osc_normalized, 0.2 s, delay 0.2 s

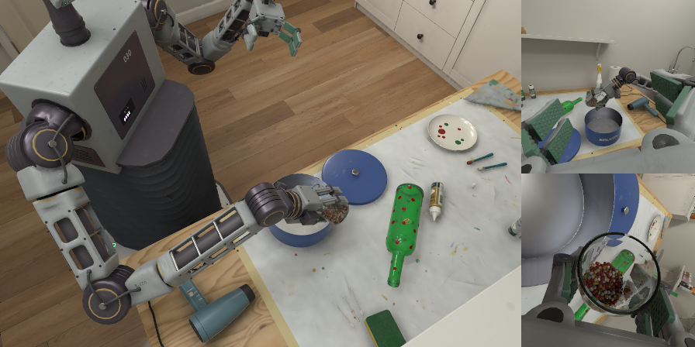R 664 -98 144, 57 51 -64, 50 40 77, 63. L 445 197 373, 44 -90 -7, -83 -43 35, 112. Camera 658 -592 1018, -18 52 -83, 96 27 -4

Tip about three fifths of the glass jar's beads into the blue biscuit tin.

[0.014, 0.068, -0.004, -0.075, -0.153, 0.145, 0.03, 0.001, 0.003, -0.001, 0.000, 0.000, 0.000, -1.00]
